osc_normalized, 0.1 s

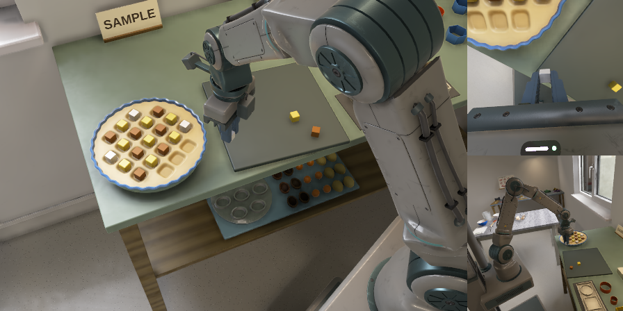R 512 -20 93, 0 0 -100, 22 -98 0, 16. Camera 107 407 829, 40 -43 -81, -73 -68 1

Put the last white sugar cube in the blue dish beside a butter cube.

[0.069, 0.136, -0.011, -0.008, 0.004, -0.012, 0.72]
